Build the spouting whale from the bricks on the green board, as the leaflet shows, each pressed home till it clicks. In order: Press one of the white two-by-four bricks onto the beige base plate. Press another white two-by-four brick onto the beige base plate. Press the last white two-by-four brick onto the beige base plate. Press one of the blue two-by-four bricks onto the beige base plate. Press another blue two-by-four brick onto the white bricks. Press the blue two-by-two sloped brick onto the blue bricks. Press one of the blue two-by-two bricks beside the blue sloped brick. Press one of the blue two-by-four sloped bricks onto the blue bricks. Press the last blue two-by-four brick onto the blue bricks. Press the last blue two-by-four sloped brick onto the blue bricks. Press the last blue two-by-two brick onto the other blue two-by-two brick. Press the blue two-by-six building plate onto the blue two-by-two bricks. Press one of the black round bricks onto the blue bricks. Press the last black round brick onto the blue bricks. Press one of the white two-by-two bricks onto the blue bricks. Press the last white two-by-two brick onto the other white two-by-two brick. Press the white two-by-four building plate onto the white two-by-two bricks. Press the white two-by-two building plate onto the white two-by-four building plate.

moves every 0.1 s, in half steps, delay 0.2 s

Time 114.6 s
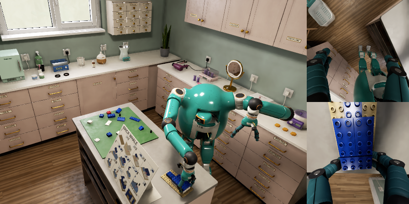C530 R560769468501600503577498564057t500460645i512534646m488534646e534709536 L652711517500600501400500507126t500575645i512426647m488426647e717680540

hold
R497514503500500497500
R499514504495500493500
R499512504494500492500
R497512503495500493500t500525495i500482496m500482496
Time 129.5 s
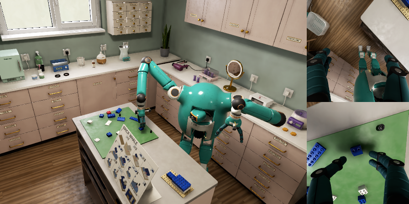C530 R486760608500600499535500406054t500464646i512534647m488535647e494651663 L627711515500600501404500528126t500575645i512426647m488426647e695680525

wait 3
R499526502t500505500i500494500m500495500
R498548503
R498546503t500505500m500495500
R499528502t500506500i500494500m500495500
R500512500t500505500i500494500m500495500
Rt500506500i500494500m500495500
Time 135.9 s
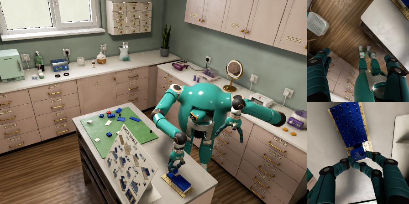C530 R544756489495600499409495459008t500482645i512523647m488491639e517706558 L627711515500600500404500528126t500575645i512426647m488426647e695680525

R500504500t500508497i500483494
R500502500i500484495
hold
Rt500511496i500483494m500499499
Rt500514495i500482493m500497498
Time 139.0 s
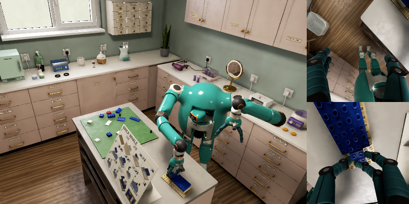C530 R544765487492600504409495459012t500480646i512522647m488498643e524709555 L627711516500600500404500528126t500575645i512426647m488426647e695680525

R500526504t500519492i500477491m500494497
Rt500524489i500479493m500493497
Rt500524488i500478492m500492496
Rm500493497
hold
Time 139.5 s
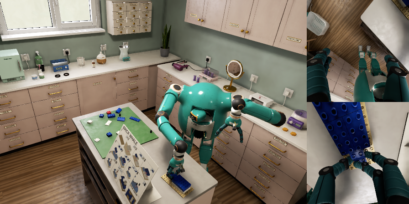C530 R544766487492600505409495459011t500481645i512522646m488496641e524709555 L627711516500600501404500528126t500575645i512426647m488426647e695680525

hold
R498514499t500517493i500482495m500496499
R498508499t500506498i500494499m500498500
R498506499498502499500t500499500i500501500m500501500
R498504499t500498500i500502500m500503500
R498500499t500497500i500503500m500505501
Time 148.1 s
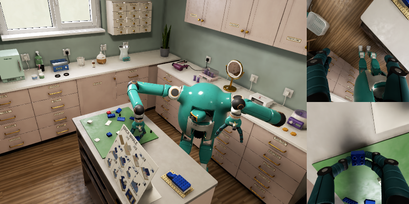C530 R483756560496600499405496470025t500479645i512522646m488522646e470691634 L627711516501600500404500528126t500575645i512426647m488426647e695680525

R584498398500484500500
R584498398500482500500
R584498398498482499500
R584498398497482501500
R584498398499484502500
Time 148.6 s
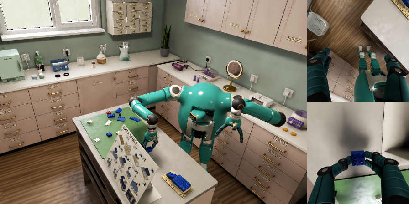C530 R505755532496600499411496455025t500479645i512522646m488522646e476708600 L627711515501600500404500528126t500575645i512426647m488426647e695680525

R584500398500484500500
R583502400498482499500
R575506411497484501500
R562510425497488501500e577488440
R542520450498492499500
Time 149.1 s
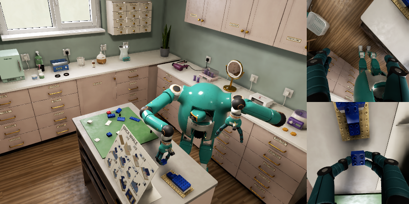C530 R530755502496600498420496440025t500479645i512522646m488522646e497710571 L627711515501600500404500528126t500575645i512426647m488426647e695680525

R519526474
R505528491498498499500
R499520497
R500514500
R500508500m500481493
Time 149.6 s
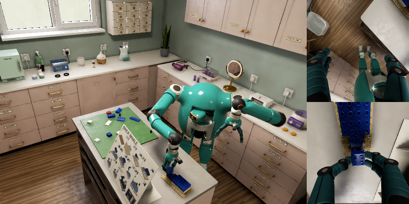C530 R538760492496600498423496436025t500479645i512522646m488522646e510710562 L627711515500600501404500528126t500575645i512426647m488426647e695680525

R500504500
hold
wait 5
R504504497500500504500
R506508497499500506500
R506510497
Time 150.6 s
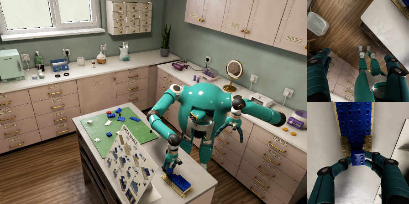C530 R538762492497600497423496436025t500479645i512522646m488522646e510711562 L627711515500600501404500528126t500575645i512426647m488426647e695680525

R504508497
R501508498
R500510500
R499514502
R501518503502500501500
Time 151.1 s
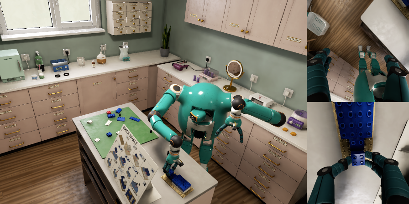C530 R539764492494600497423493436025t500479645i512522646m488522646e512712561 L627711515500600501404500528126t500575645i512426647m488426647e695680525

R499524502t500521492
R499522502
R498522503502500501500
hold
Rt500523490i500482494m500482494
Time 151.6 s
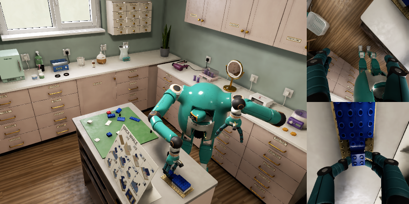C530 R539766492493600497423493436025t500479644i512522646m488522646e512713561 L627711516500600500404500528126t500575645i512426647m488426647e695680525

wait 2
R499512502t500511496i500490497m500490497
R500504500501500498500t500499500i500499500m500499500
R500500500t500498500i500501500m500501500
R500498500t500497500i500502500m500502500
R500496500t500497500i500503500m500503500
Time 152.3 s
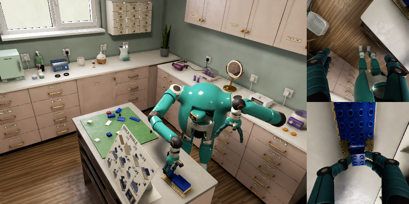C530 R539766492494600497423493436028t500478644i512523646m488523646e512713561 L627711515500600501404500528126t500575645i512426647m488426647e695680525

R500492500t500491500i500508500m500508500
R500476500t500483501i500516500m500516500
R494460506t500476501i500523500m500523500
R474458531t500476501i500524501m500523501
R448468560500502500500t500483500i500517500e426488546
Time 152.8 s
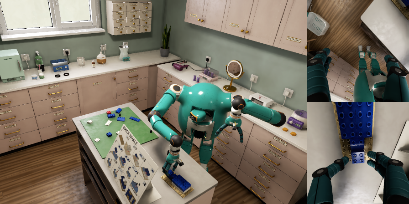C530 R539763492494600497423494436044t500469645i512530646m488531646e512712561 L627711515500600500404500528126t500575645i512426647m488426647e695680525

R427484581500508500500m500509500
R423496590500516500500
R424502591503528499500
R430502589503538499500
R434500587501542498500
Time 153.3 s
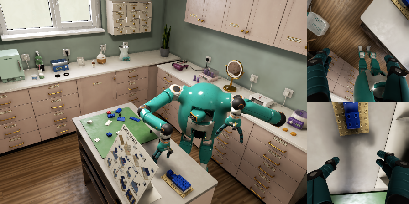C530 R523756510493600496418492443091t500445645i512554647m488554647e493710575 L627711515500600500404500528126t500575645i512426647m488426647e695680525

R437500589501542498500
R440502592504544497500
R441502593504544497500
R444502592501544498500
R448502594501542498500e468456603
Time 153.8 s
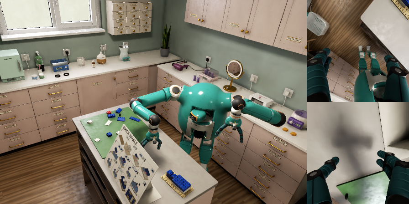C530 R506756535494600500402494479092t500445645i512554646m488554647e477709598 L627711515500600500404500528126t500575645i512426647m488426647e695680525

R449500595501542498500
R448500597501544498500
R449500595501542498500
R448500594501542498500
R448500594501542498500
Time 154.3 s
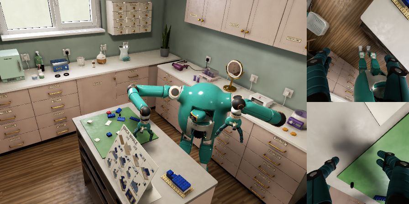C530 R493756558496600501401495515092t500445645i512554646m488554647e470696628 L627711515500600501404500528126t500575645i512426647m488426647e695680525

R449500595500542500500
R448500597500544500500
R447500596500544500500e563398544
R447500596498542499500
R447500596498542499500
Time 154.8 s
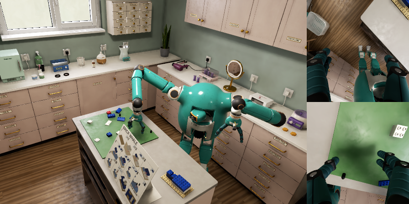C530 R479756584497600503415496553092t500445645i512554646m488554647e480664649 L627711515500600501404500528126t500575645i512426647m488426647e695680525

R447500596500544500500
R447498596500544500500
R449498595500542500500
R448500597500542500500
R447502596500542500500
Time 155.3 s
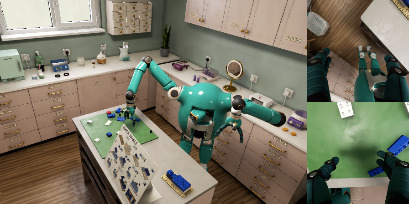C530 R464756613499600502446498584092t500445645i512554646m488554647e494648658 L627711515500600501404500528126t500575645i512426647m488426647e695680525

R447500594500542500500
R448500594500542500500
R448500597500542500500
R448500597500542500500
R447500596499544502500
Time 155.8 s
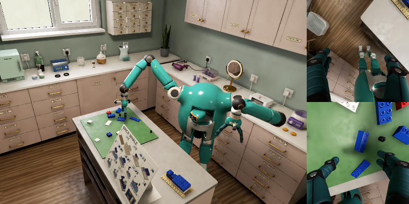C530 R451756637500600501479499598092t500445645i512554646m488554647e498647664 L627711515500600501404500528126t500575645i512426647m488426647e695680525

R448502594499542502500
R451506592500540500500
R461512574502534501500
R469516556502526501500e483528511
R483520531502514501500e488524514
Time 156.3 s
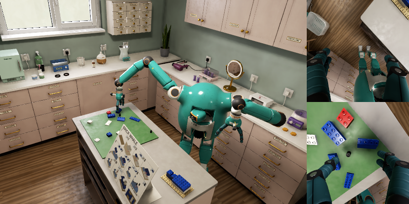C530 R438757663501600500519500598092t500445645i512554646m488554647e496652668 L627711515500600501404500528126t500575645i512426647m488426647e695680525

R492522514500506500500e492518510
R498514503
hold
hold
hold
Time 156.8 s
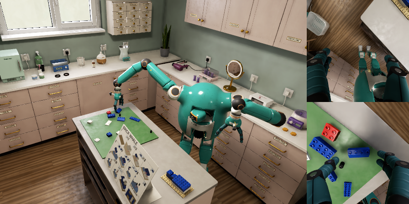C530 R433762671501600500531500595092t500445645i512554646m488554647e492658670 L627711515500600501404500528126t500575645i512426647m488426647e696680525

hold
R501524503t500511500i500491500m500492500
R504546505t500515500i500488500m500488500
R503544502t500513500i500488500m500488500
R500528500t500506500i500488500m500488500
R500514500i500488500m500488500
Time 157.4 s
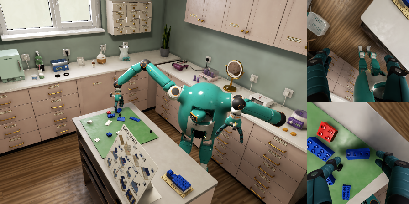C530 R434766671501600500531500595078t500453645i512548646m488549647e491660669 L627711515500600501404500528126t500575645i512426647m488426647e695680525

Rt500502500i500495500m500495500
Rt500504500i500495500m500495500
hold
Rt500515498i500489498m500489498
Rt500524495i500482497m500482497
Rt500526494i500481496m500481496
Rt500527493i500479495m500479495
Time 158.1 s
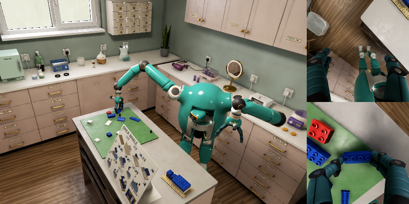C530 R434770671500600500531500595060t500459646i512536647m488536647e489662669 L627711515500600501404500528126t500575645i512426647m488426647e695680525

R500496500
R500478500t500526494i500479496
R503458495500496500500
R515452465500484500500
R530458430500470500500
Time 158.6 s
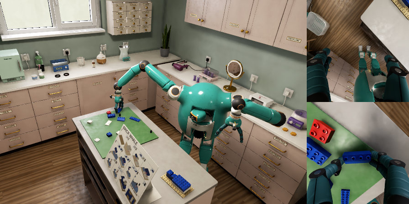C530 R434769671500600500531500595057t500461645i512535646m488535647e490661669 L627711515500600501404500528126t500575645i512426647m488426647e695680525

R543472403500462500500
R548488389500460500500
R550496386500460500500t500525495i500480496m500480496
R550496386498460499500
R550496386498460499500
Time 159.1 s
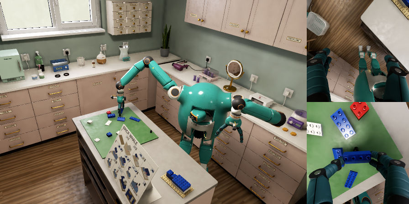C530 R442759652500600500505500600057t500461645i512535646m488535647e496652668 L627711515500600501404500528126t500575645i512426647m488426647e695680525

R550496386500460500500
R550496386500460500500
R549498388499460497500
R550498386499460497500e466532479
R550498386498460499500e458542477
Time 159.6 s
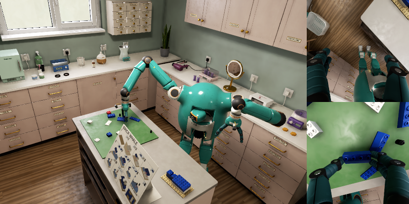C530 R454758624499600501472499596057t500461645i512535646m488535647e494650661 L627711515500600500404500528126t500575645i512426647m488426647e695680525

R549496388498458499500
R549496388500458500500
R552498387500460500500
R554496386498460499500
R559496391498460499500
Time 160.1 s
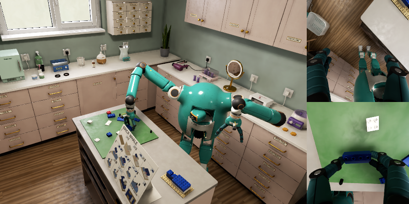C530 R467757593500600500437500578057t500461645i512535646m488535647e482662653 L627711515500600500404500528126t500575645i512426647m488426647e695680525

R562498393500460500500
R565498396500460500500
R569498396500460500500e490584391
R575496398500460500500
R578496401500460500500
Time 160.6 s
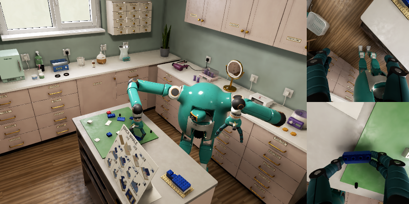C530 R484756561500600501411500546057t500461645i512535646m488535647e470690633 L627711515500600500404500528126t500575645i512426647m488426647e695680525

R577496403497458501500
R576498405497458501500
R578498401500460500500
R578496401500460500500
R579496404500460500500
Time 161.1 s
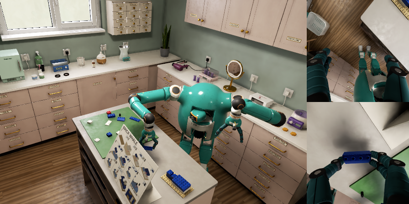C530 R505755533500600500400500510057t500461645i512535646m488535647e475705602 L627711515501600500404500528126t500575645i512426647m488426647e695680525

R580496402498460499500
R577498403498460499500
R577498403497460501500e591486415
R577500403497460501500e601480421
R576500405497460501500e613478425
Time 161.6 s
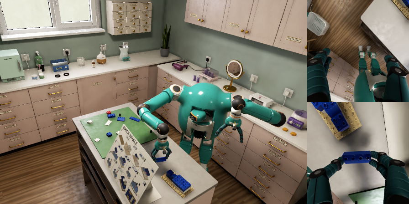C530 R526754507500600501404501472057t500461645i512535646m488535647e495708573 L627711515501600500404500528126t500575645i512426647m488426647e695680525

R568506414498464499500
R557506426498470499500
R539508446497478501500
R524512465497486501500
R512514482
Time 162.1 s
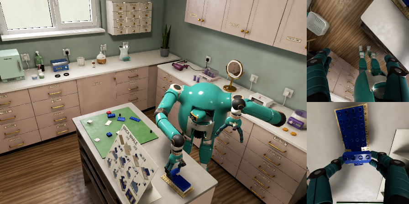C530 R545755483500600501419501441057t500461645i512535646m488535647e525702554 L627711515501600501404500528126t500575645i512426647m488426647e695680525

R505514491
R499512497
R498510499
hold
hold
